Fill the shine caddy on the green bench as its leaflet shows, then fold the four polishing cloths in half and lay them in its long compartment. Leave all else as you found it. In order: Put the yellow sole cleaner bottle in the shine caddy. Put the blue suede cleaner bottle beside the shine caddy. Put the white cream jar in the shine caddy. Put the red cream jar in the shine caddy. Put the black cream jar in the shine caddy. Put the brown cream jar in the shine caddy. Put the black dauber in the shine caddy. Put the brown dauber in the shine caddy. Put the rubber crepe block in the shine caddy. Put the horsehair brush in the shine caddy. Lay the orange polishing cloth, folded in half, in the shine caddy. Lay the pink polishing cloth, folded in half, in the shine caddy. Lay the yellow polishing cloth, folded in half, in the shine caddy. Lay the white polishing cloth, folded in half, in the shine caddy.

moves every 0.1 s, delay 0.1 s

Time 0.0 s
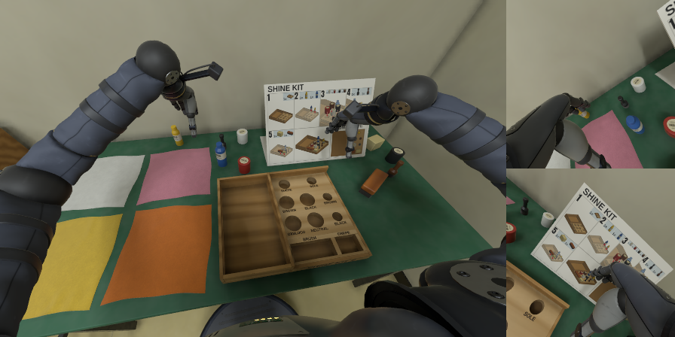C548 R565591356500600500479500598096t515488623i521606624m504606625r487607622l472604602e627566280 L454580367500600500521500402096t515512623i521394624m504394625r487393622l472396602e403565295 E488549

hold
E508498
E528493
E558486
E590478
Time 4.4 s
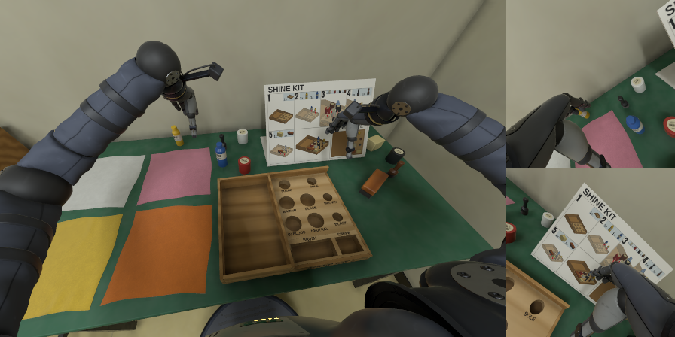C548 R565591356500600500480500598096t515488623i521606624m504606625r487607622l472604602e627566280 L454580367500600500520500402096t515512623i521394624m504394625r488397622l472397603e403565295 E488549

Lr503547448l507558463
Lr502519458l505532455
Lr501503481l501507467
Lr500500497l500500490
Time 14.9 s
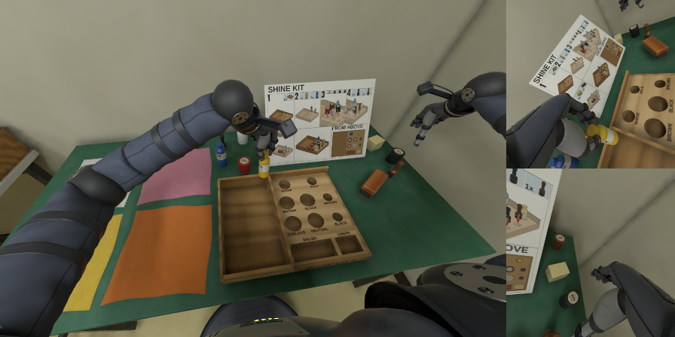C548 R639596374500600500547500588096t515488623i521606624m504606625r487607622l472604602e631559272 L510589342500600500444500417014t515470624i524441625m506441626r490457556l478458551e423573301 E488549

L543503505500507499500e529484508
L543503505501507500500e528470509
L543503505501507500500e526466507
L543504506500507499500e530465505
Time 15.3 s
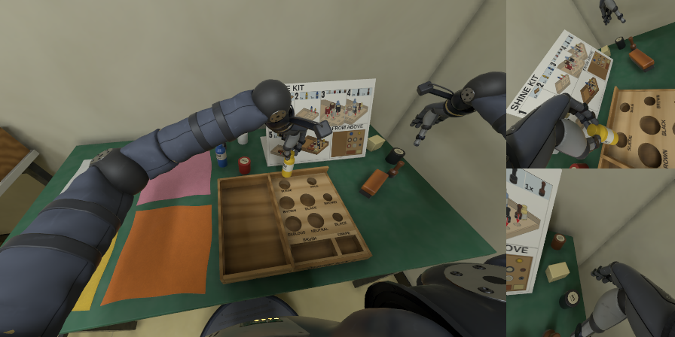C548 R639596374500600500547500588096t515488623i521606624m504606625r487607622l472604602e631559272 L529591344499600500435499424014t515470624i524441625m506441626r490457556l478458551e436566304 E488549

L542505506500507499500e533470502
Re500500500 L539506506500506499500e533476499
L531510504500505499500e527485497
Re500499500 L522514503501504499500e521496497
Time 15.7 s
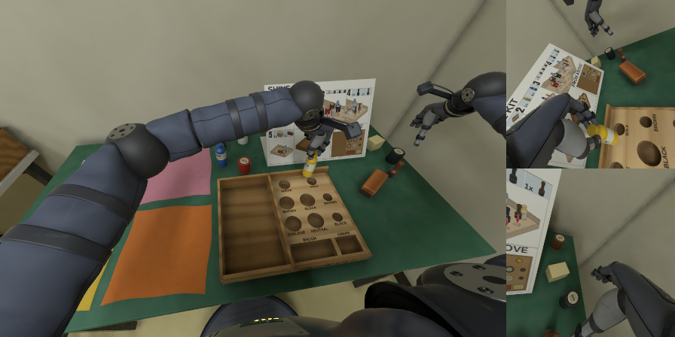C548 R639596374500600500547500588096t515488623i521606624m504606625r487607622l472604602e630559272 L546593346500600499428499431014t515470624i524441625m506441626r490457556l478458551e450553305 E488549

L513516503
L507516501
L503515500
L501511500500501500500
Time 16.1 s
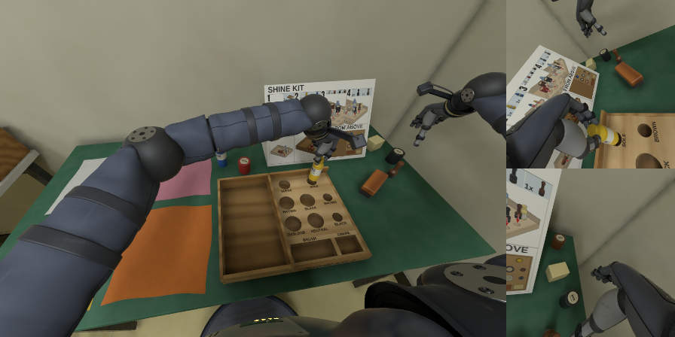C548 R639596374500600500547500588096t515488623i521606624m504606625r487607622l472604602e631559272 L552601347500600500426500433014t515470624i524441625m506441626r490457556l478458551e457554304 E488549

L500507500
L500502500500500500500
hold
hold
hold
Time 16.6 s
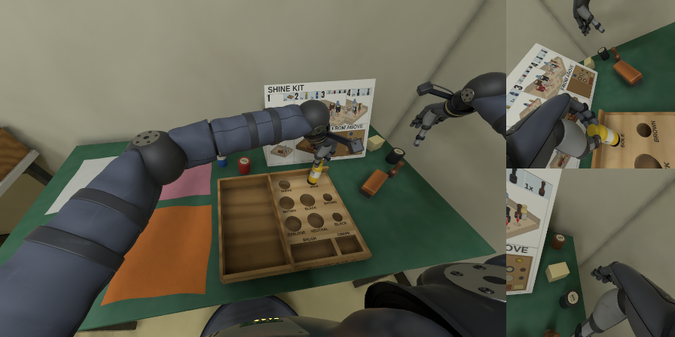C548 R639596374500600500547500588096t515488623i521606624m504606625r487607622l472604602e631559272 L552603347500600500425500433014t515470624i524441625m506441626r490457556l478458551e458556304 E488549

L499500500
L499501500
L499502499501500500500
L499502499
L499503499501500500500
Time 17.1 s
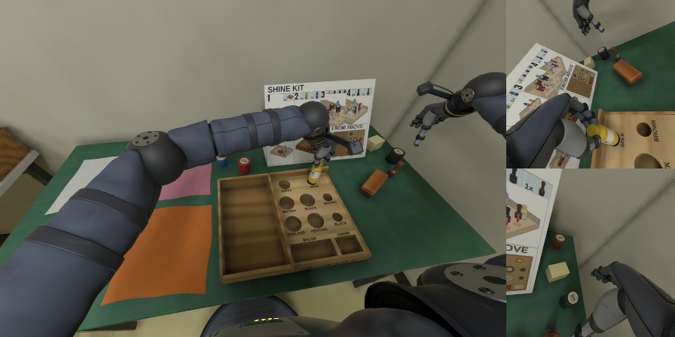C548 R639596374500600500547500588096t515488623i521606624m504606625r487607622l472604602e631559272 L552604347500600501425501433014t515470624i524441625m506441626r490457556l478458551e457556304 E488549

L499504500
L500504500
L500503500
L500503499
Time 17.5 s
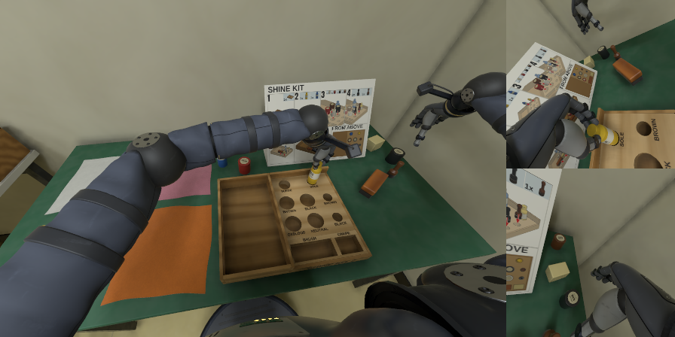C548 R639596374500600500547500588096t515488623i521606624m504606625r487607622l472604602e631559272 L552606347500600501425501433014t515470624i524441625m506441626r490457556l478458551e457557304 E488549

L499503500
L499502500
hold
L500500500
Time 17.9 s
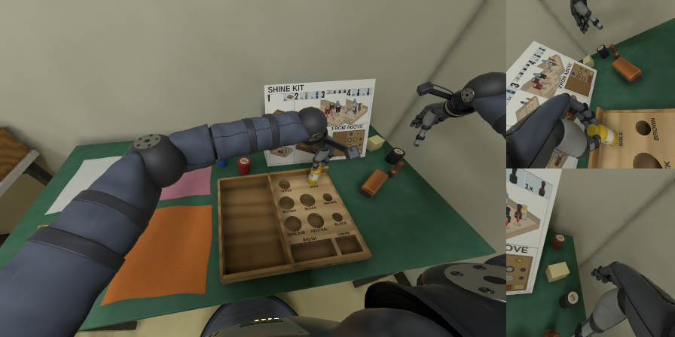C548 R639596374500600500547500588096t515488623i521606624m504606625r487607622l472604602e631559272 L551607347500600501425501433014t515470624i524441625m506441626r490457556l478458551e457558304 E488549

hold
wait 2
L500501499
L500503499
L500505499
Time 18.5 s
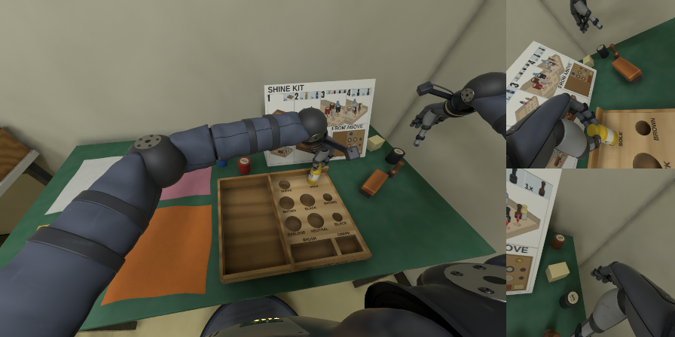C548 R639596374500600500547500588096t515488623i521606624m504606625r487607622l472604602e631559272 L552607347500600501425501433014t515470624i524441625m506441626r490457556l478458551e457558304 E488549

L499506500
L499507500
L500507500
L500505500
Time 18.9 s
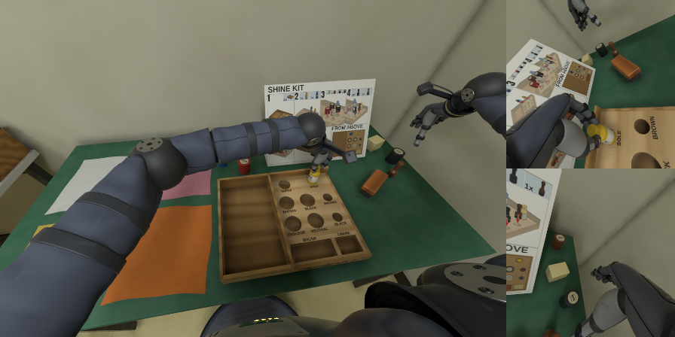C548 R639596374500600500547500588096t515488623i521606624m504606625r487607622l472604602e631559272 L552610347500600501426501433014t515470624i524441625m506441626r490457556l478458551e457560304 E488549

L500503499
hold
hold
L499500500
hold
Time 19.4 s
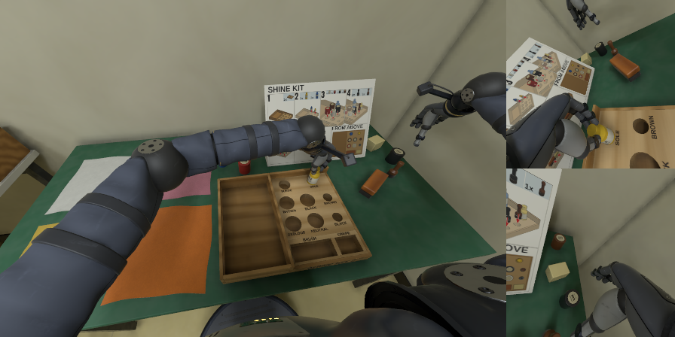C548 R639596374500600500547500588096t515488623i521606624m504606625r487607622l472604602e631559272 L552611347500600501425501433014t515470624i524441625m506441626r490457556l478458551e457560304 E488549

Lt500491498i499505498m500505497
L500500500t500497499i500502499m500502499
Lt500501500i500499500m500499500
Lt500502500i500498500m500498500
Lt500503500i500496500m500496500
Lt500504500i500496500m500496500
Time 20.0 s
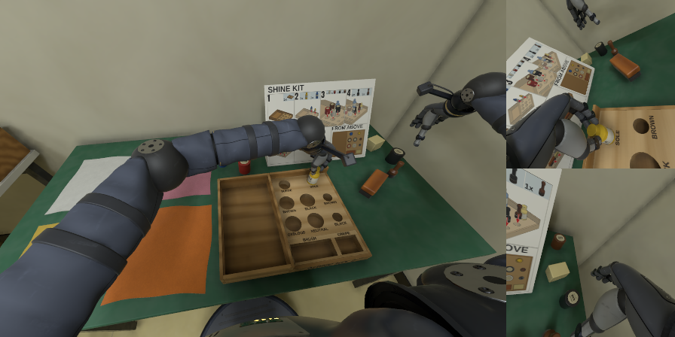C548 R639596374500600500547500588096t515488623i521606624m504606625r487607622l472604602e631559272 L552611347500600501425501433019t515473624i524438625m506438625r490457556l478458551e457561304 E488549

Lt500511500i500487500m500486500r500500503l500502503
Lt500509500i500487500m500487500r500501504l500501504
Lt500506500r500502507l500501504
hold
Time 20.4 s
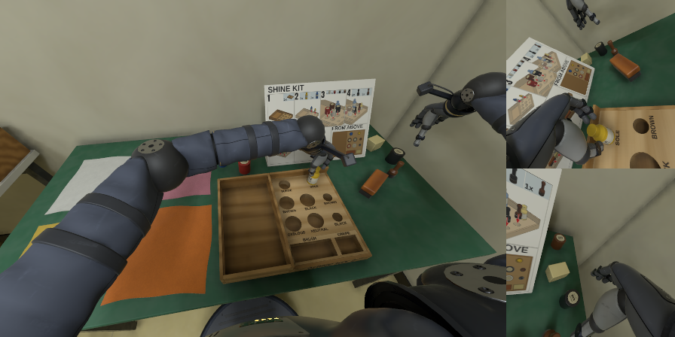C548 R639596374500600500547500588096t515488623i521606624m504606625r487607622l472604602e631559272 L552611347500600501425501433042t515482624i524425625m506425626r490458560l478459554e457561304 E488549

Lr500500503l501502504
Lr500500502
Lr500500502l501501503
hold
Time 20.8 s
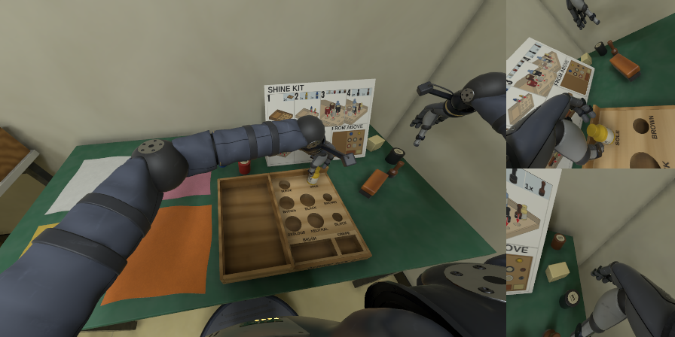C548 R639596374500600500547500588096t515488623i521606624m504606625r487607622l472604602e631559272 L552611347500600501425501433044t515483624i524424625m506424626r490459565l479461558e457561304 E488549

Lr500501501l500500501
Lr500501501l500500501
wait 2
L500496500
L500490500
L499484500
L498480500
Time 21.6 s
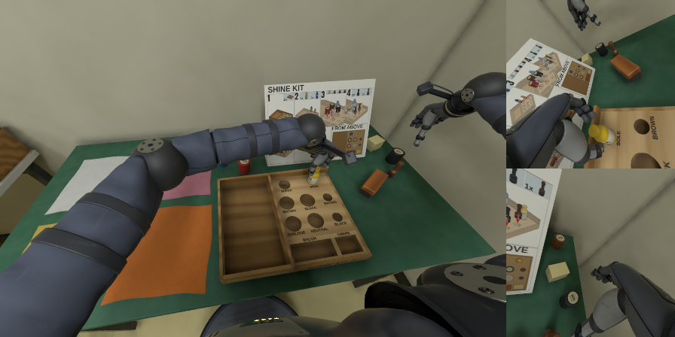C548 R639596374500600500547500588096t515488623i521606624m504606625r487607622l472604602e631559272 L552609347500600501426501433044t515483624i524424625m506424626r490460566l479461560e457560304 E488549

L494478500499499500500e496485502
L489478501499498500500
L476483503499496500500
L464489504500493500500
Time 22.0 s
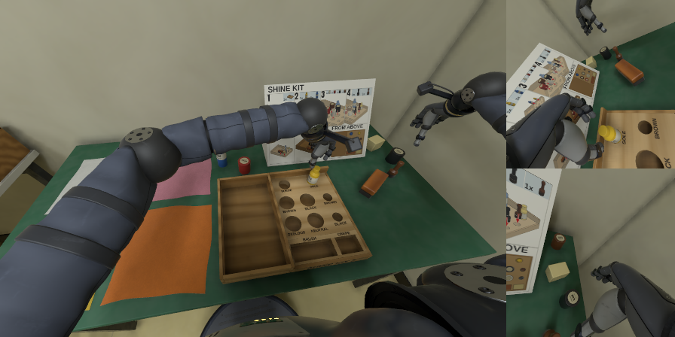C548 R639596374500600500547500588096t515488623i521606624m504606625r487607622l472604602e630559272 L548599347500600501427500432044t515483624i524424625m506424626r490460566l479461560e452553305 E488549

L457493505500492500500
L456494506500492500500
L456495506499492500500e462495498
L456496505499492500500e462492496
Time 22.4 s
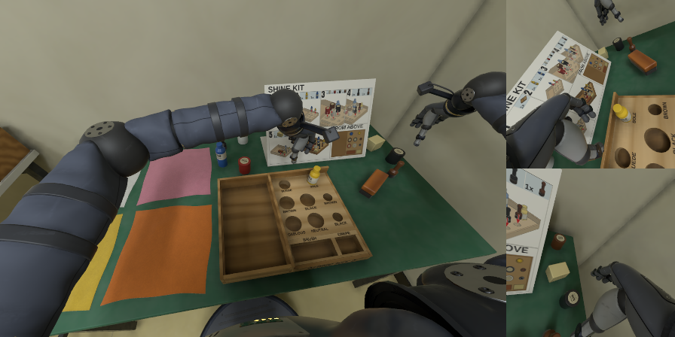C548 R639596374500600500547500588096t515488623i521606624m504606625r487607622l472604602e631559272 L533597349500600501434501425044t515483624i524424625m506424626r490460566l479461560e440552306 E488549

L456496505500492500500e465494495
L456495506500492501500
L456495507500492501500
L457497509500492500500
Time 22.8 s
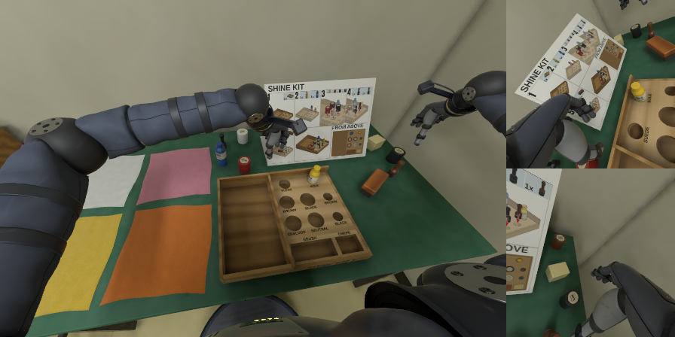C548 R639595374500600500547500588096t515488623i521606624m504606625r487607622l472604602e631559273 L511594352500600501445500416044t515483624i524424625m506424626r490460566l479461560e420549302 E488549

L459499515500493500500
L461502520499493500500
L462503523499493500500
L463504523500494500500e485500494
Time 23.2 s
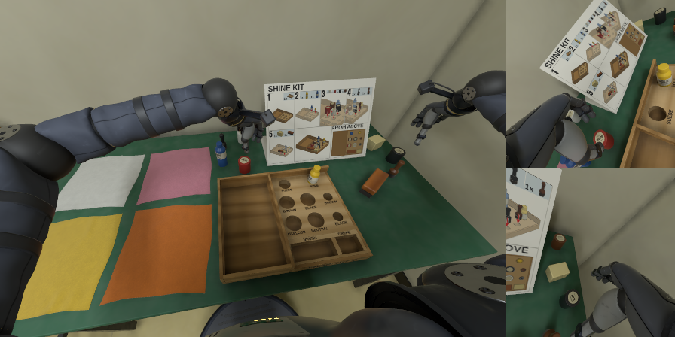C548 R639595374500600500547500588096t515488623i521606624m504606625r487607622l472604602e631559273 L496593358500600500454500411044t515483624i524424625m506424626r490460566l479461560e412550300 E488549

L462503523500494501500
L462504523500493501500
L464505523500493500500
L466507522500494500500
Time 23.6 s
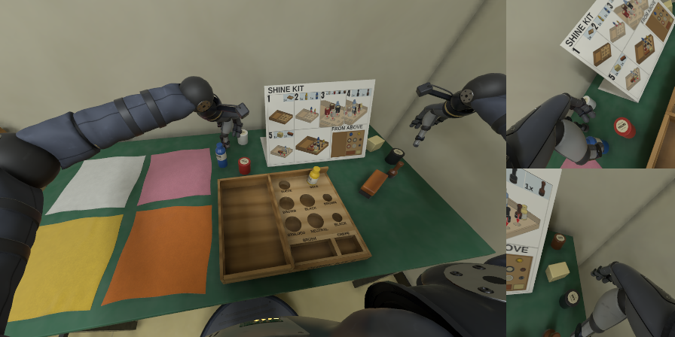C548 R639597374500600500547500588096t515488623i521606624m504606625r487607622l472604602e631559272 L478597370500600500464500407044t515483624i524424625m506424626r490460566l479461560e405553297 E488549

L476513515500496500500
L486519508
L494522504501499500500
L498521501
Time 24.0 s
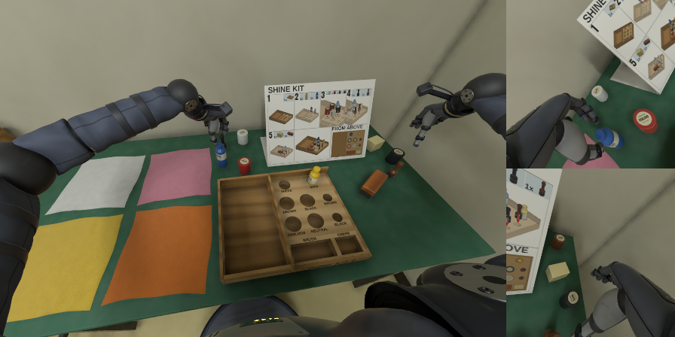C548 R639596374500600500547500588096t515488623i521606624m504606625r487607622l472604602e631559272 L469602375500600500468500405044t515483624i524424625m506424626r490460566l479461560e403556296 E488549

L500517500
L500512500e500502500
L500507500
hold
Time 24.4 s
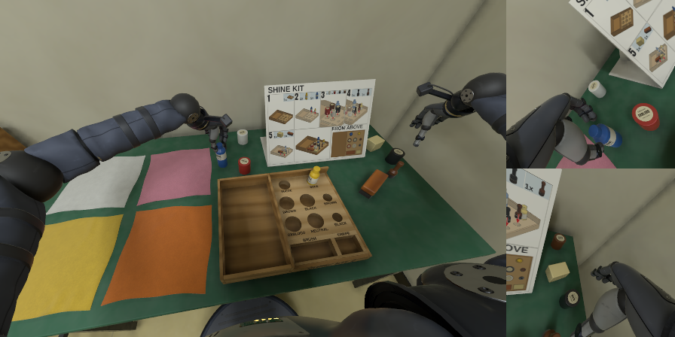C548 R639596374500600500547500588096t515488623i521606624m504606625r487607622l472604602e631559272 L468609376500600500469500405044t515483624i524424625m506424626r490460566l479461560e403558295 E488549

hold
hold
Lt500495500i500505500m500506500
hold
Lt500495500i500505500m500506500
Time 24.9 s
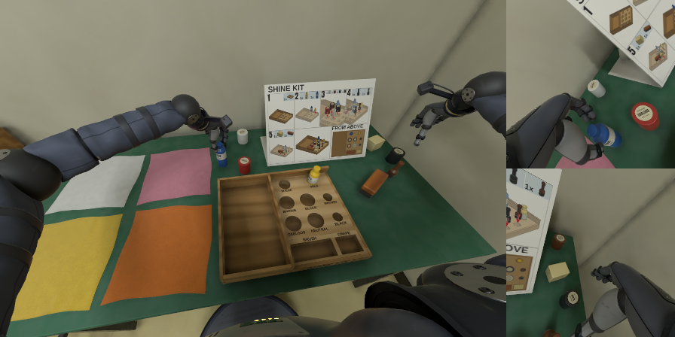C548 R639596374500600500547500588096t515488623i521606624m504606625r487607622l472604602e631559272 L468609376500600500469500405039t515481624i524426625m506427626r490460566l479461560e403558295 E488549

Lt500496500i500505500m500506500
Lt500496500i500505500m500506500
Lt500496500i500505500m500506500
Lt500496500i500505500m500506500
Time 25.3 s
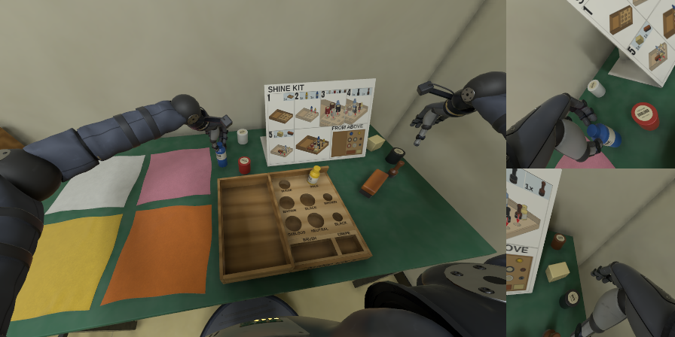C548 R639596374500600500547500588096t515488623i521606624m504606625r487607622l472604602e631559272 L468609376500600500469500405028t515476624i524432625m506433626r490460566l479461560e403558295 E488549

Lt500495500i500505500m500506500
Lt500495500i500505500m500506500
Lt500495500i500505500m500506500
Lt499500500i500505500m500501499
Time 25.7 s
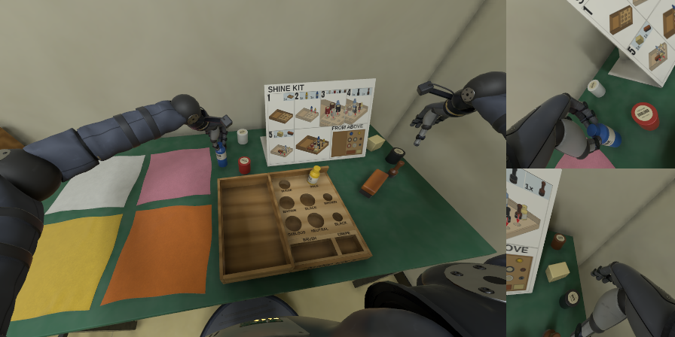C548 R639596374500600500547500588096t515488623i521606624m504606625r487607622l472604602e631559272 L468609376500600500469500405018t515472625i524438625m506440626r490460566l479461560e403558295 E488549

Li500506500
Lt500495499i499501500m500504499
Lt501489498i499502499m500506499r500500499l500500499
Lt502487497i499502498m500507498r500500497l501500497
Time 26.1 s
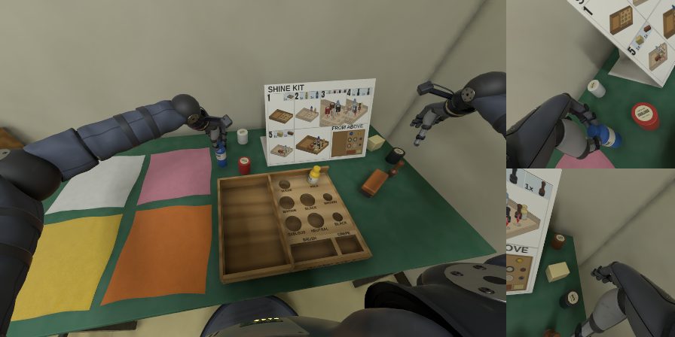C548 R639596374500600500547500588096t515488623i521606624m504606625r487607622l472604602e631559272 L468609376500600500469500405016t515473625i524442626m506441626r490460566l479461560e403558295 E488549

Li499503498
Li499504498r500500497l501499497
Lt500489497r500500497l501500497
Lr500500497l500500498
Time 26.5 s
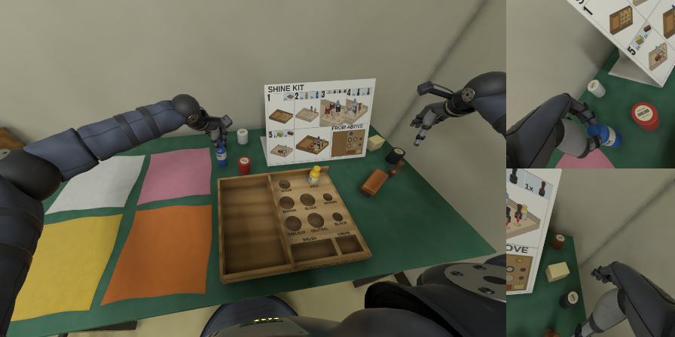C548 R639596374500600500547500588096t515488623i521606624m504606625r487607622l472604602e631559272 L468609376500600500469500405015t516471625i524441625m507442626r490460562l479460556e403558295 E488549

Lr500500497l500500498
hold
L500498500r500499497l500499498
L500494500
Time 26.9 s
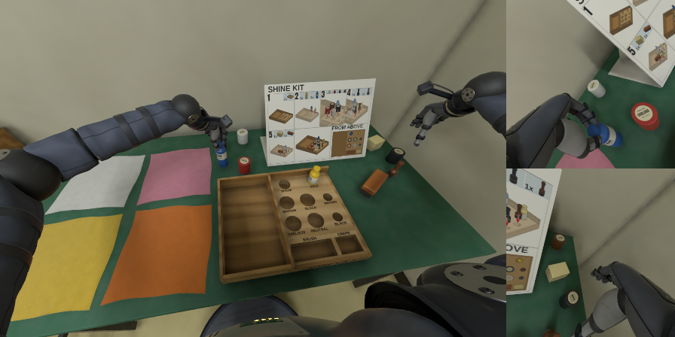C548 R639596374500600500547500588096t515488623i521606624m504606625r487607622l472604602e631559273 L468609376500600500469500405015t516471625i524441625m507442626r490460559l479460554e403558296 E488549

L500488500
L500482499t499489497r500499499l500499499
L502478498
L505475496500501500500t499488497i499505499m499507497r499499499l500499499
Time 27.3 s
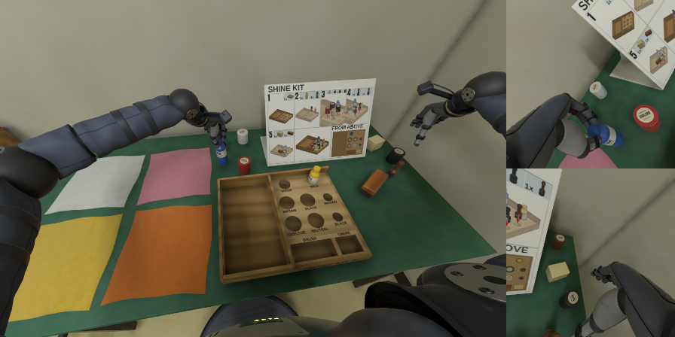C548 R639596374500600500547500588096t515488623i521606624m504606625r487607622l472604602e631559272 L468604375500600500469500405015t516471625i524441625m507442626r490459557l478459552e403555295 E488549

L510473493500502500500t500487497r499499499
L516473488499504500500t500486496i499506498m499508496
L522474485499505500500r500498499
L526478483500505500500
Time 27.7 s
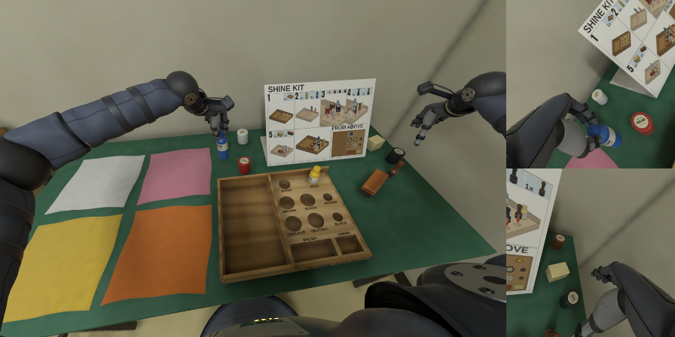C548 R639596374500600500547500588096t515488623i521606624m504606625r487607622l472604602e631559272 L472594372500600500466500406014t516471625i524441626m506442626r490458556l478458551e404551296 E488549

L529485483500505500500e511488505
L532492482500505500500
L534496482500506500500
L535499482500506500500
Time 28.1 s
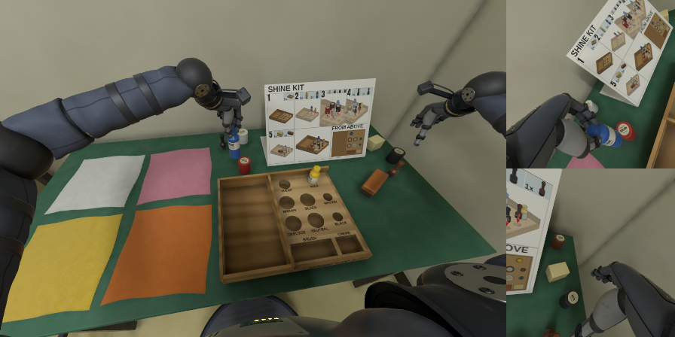C548 R639596374500600500547500588096t515488623i521606624m504606625r487607622l472604602e631559272 L487587364500600500458500409014t516471625i524441625m506442626r490457556l478458551e409546299 E488549

L535500482500506500500
L536500482500506500500
L536500482501506500500
L536500481501506500500e520496506
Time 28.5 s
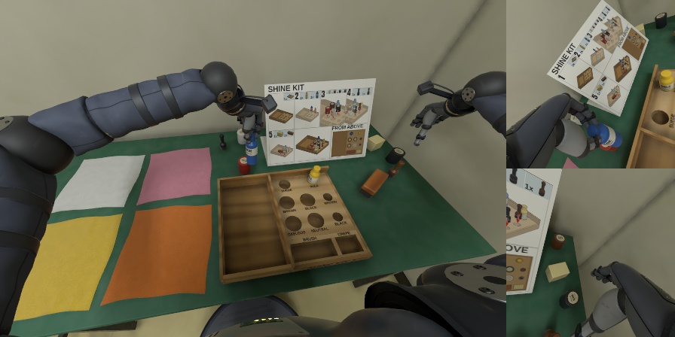C548 R639596374500600500547500588096t515488623i521606624m504606625r487607622l472604602e631559272 L500587357499600500451500413014t516471625i524441625m506442626r490457556l478458551e415546301 E488549

L535499481500506500500e523493506
L535499482500506500500
L534501483501505500500
L531504484501505500500
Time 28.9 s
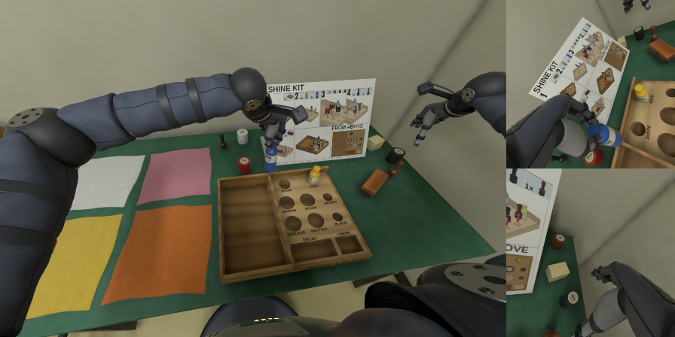C548 R639596374500600500547500588096t515488623i521606624m504606625r487607622l472604602e631559272 L517587349499600501443500418014t516471625i524441625m506442626r490457556l478458551e428545304 E488549

L524509487500504500500
L515515492500503500500t499486496m500507497
L507519496
L502520498
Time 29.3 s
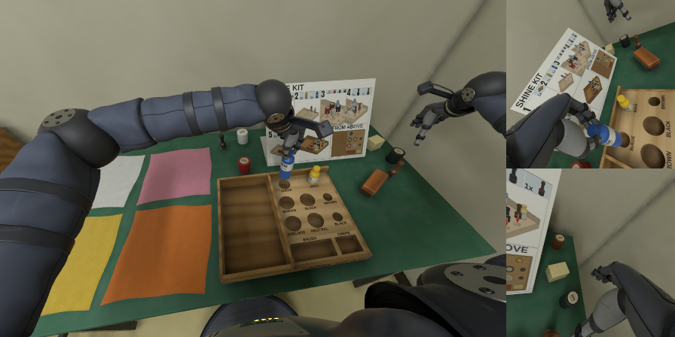C548 R639596374500600500547500588096t515488623i521606624m504606625r487607622l472604602e630559272 L526591344499600502438501421014t516471625i524441625m506442626r490457556l478458551e432547305 E488549

L501517499
L500513500
L500508500
hold
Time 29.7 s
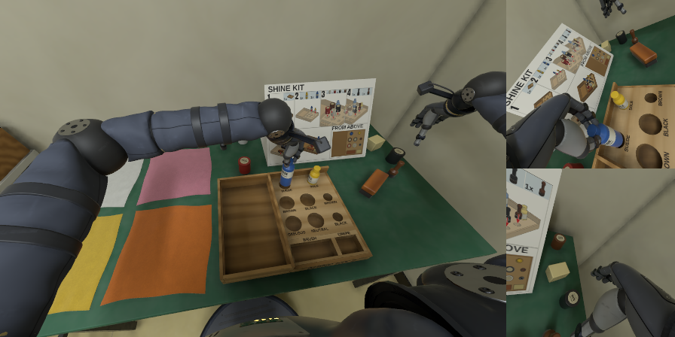C548 R639596374500600500547500588096t515488623i521606624m504606625r487607622l472604602e631559272 L527598344499600502438501421014t515471625i524441625m506441626r490457556l478458551e433551305 E488549

hold
hold
hold
hold
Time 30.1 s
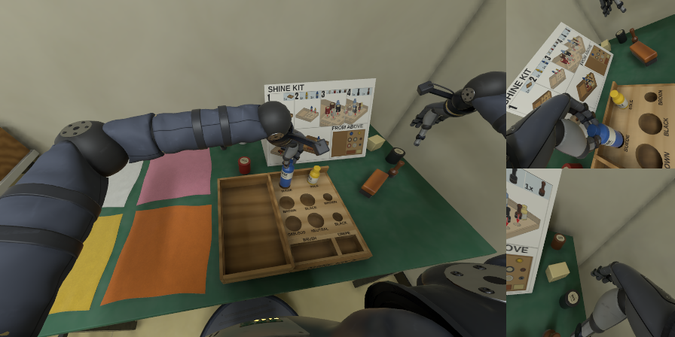C548 R639596374500600500547500588096t515488623i521606624m504606625r487607622l472604602e631559272 L527599344499600502438501421014t515471625i524441625m506441626r490457556l478458551e433552305 E488549

L500500499
L500501499
L500502499
L500503499501500500500
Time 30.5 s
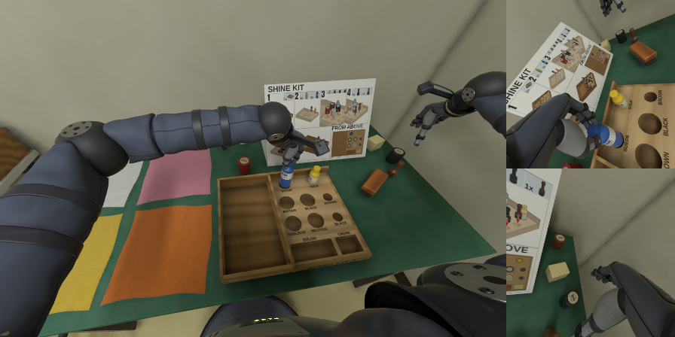C548 R639596374500600500547500588096t515488623i521606624m504606625r487607622l472604602e631559272 L527600344499600502438501421014t515471625i524441625m506441626r490457556l478458551e433552305 E488549

L500504499
L499504500
L499503500
L499502500
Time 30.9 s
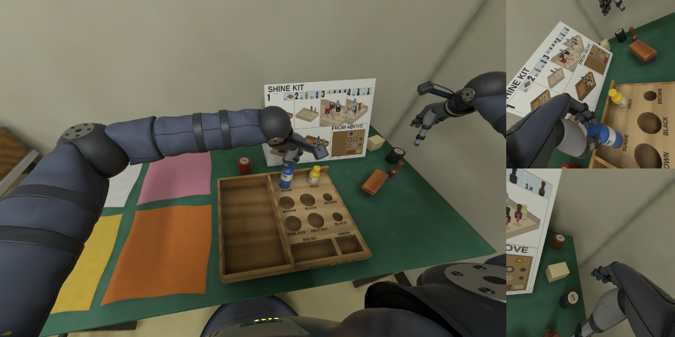C548 R639596374500600500547500588096t515488623i521606624m504606625r487607622l472604602e631559272 L527602343499600503438502421014t515471625i524441625m506441626r490457556l478458551e433553305 E488549

L500502500
hold
L500501499
hold
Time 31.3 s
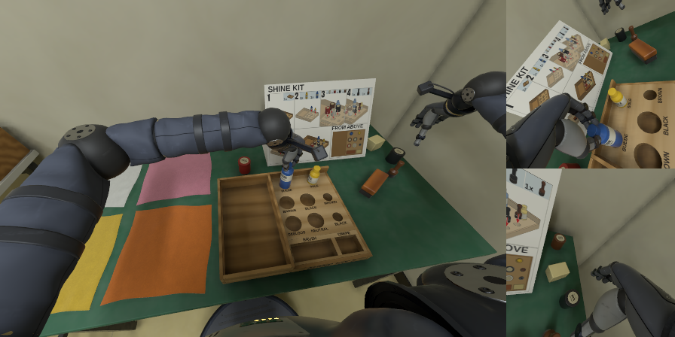C548 R639596374500600500547500588096t515488623i521606624m504606625r487607622l472604602e630559272 L527602343499600503438502421014t515471625i524441625m506441626r490457556l478458551e433554305 E488549

hold
hold
L500501500
L500502500
L500504500
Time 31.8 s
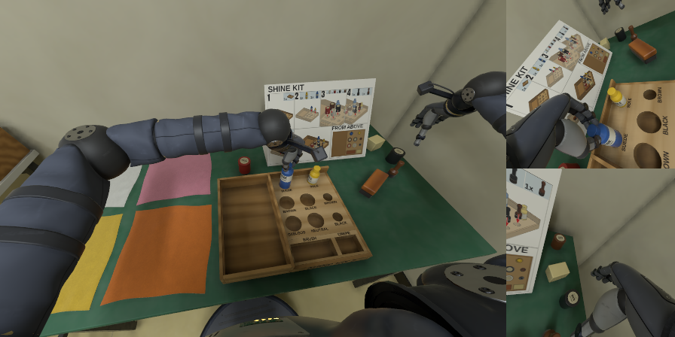C548 R639596374500600500547500588096t515488623i521606624m504606625r487607622l472604602e630559272 L527603343499600503438502421014t515471625i524441625m506441626r490457556l478458551e433554305 E488549

L500506500e500499500
L500507500
L500506500
L499505499
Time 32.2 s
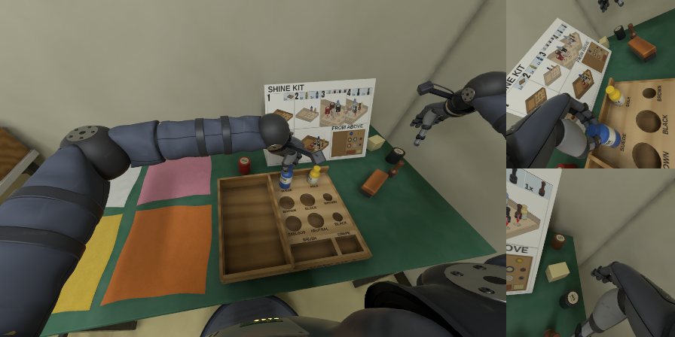C548 R639596374500600500547500588096t515488623i521606624m504606625r487607622l472604602e630559272 L527606344499600503438502421014t515471625i524441625m506441626r490457556l478458551e433554305 E488549

L499503499
hold
L500500500
hold
hold
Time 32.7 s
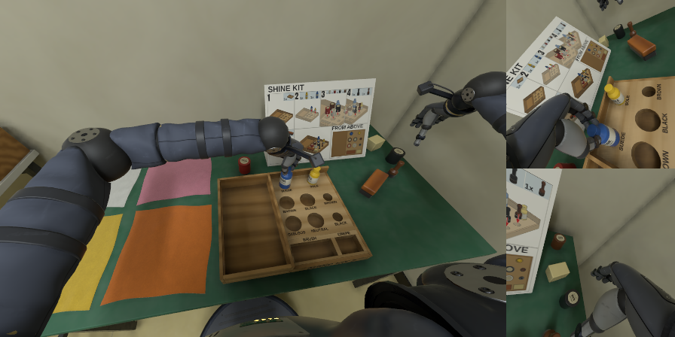C548 R639596374500600500547500588096t515488623i521606624m504606625r487607622l472604602e630559272 L527607343499600503438502421014t515471625i524441625m506441626r490457556l478458551e433555305 E488549

Lt500490498i499504499m500506498
Lt500496499i500501499m500502499
Lt500501500i500499500m500499500
L500500500t500502500i500498500m500498500
Lt500503500i500497500m500497500
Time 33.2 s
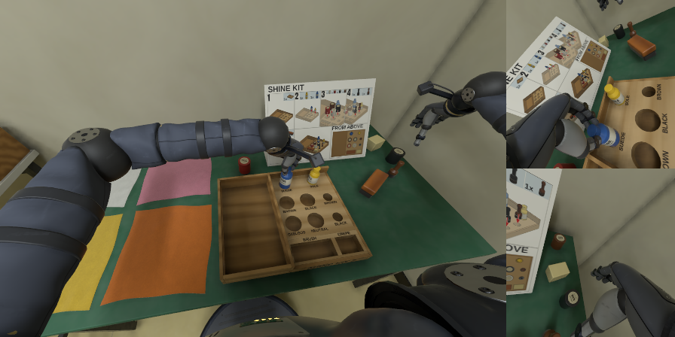C548 R639596374500600500547500588096t515488623i521606624m504606625r487607622l472604602e631559272 L527607343499600503438502421016t515472625i524440625m506440626r490457556l478458551e433555305 E488549

Lt500504500i500496500m500496500
Lt500510499i500488500m500486499r500502503l500501501
Lt500513499i500483500m500482499r500501503l501502505
Lt500509500m500486499r500502506l500501504
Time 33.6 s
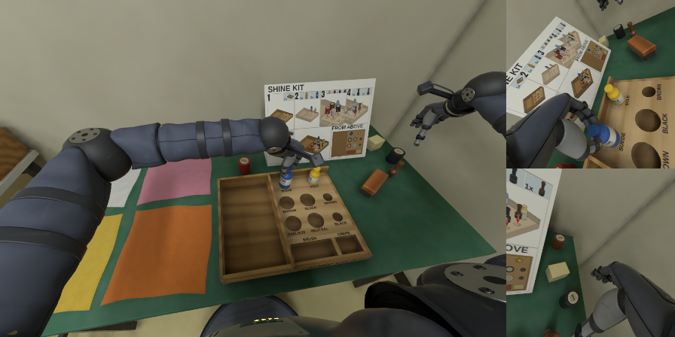C548 R639596374500600500547500588096t515488623i521606624m504606625r487607622l472604602e631559272 L527607344499600503438502421033t515479624i524431625m506430626r490458557l478459552e433555305 E488549

Lt500504500r500501504l500501503
Lm500499500r500500502l500500502
Lr500500502
Lr500500502l501500502
Lr500500502
